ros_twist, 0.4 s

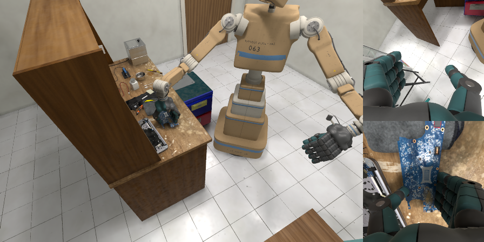R 587 -520 30, 1 0 -100, -64 76 0, 72, tips 0 -53 180, 43 45 184, 14 45 184, -14 45 184, -43 45 184. L 631 321 80, 25 -70 -67, -88 12 -46, 116, tips 0 75 181, 43 -67 184, 14 -67 184, -14 -67 184, -43 -67 184. Camera 1354 -89 953, -62 -26 -74, -32 95 -7

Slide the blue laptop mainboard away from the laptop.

right_twist: {linear: {x: 0.057, y: 0.119, z: -0.001}, angular: {x: 0.01, y: 0.00, z: 0.14}}
right_gripper: {position: 0.057}
right_thumb: {thumb_x: 0.000, thumb_y: 0.000, thumb_z: 0.000}
right_index: {index_x: 0.000, index_y: 0.000, index_z: 0.000}
right_middle: {middle_x: 0.000, middle_y: 0.000, middle_z: 0.000}
right_ring: {ring_x: 0.000, ring_y: 0.000, ring_z: 0.000}
right_little: {little_x: 0.000, little_y: 0.000, little_z: 0.000}
left_twist: {linear: {x: 0.019, y: -0.174, z: -0.068}, angular: {x: -0.09, y: -0.36, z: -0.38}}
left_gripper: {position: 0.086}
left_thumb: {thumb_x: 0.000, thumb_y: -0.025, thumb_z: 0.000}
left_index: {index_x: 0.000, index_y: 0.032, index_z: 0.000}
left_middle: {middle_x: 0.000, middle_y: 0.032, middle_z: 0.000}
left_ring: {ring_x: 0.000, ring_y: 0.032, ring_z: 0.000}
left_little: {little_x: 0.000, little_y: 0.032, little_z: 0.000}
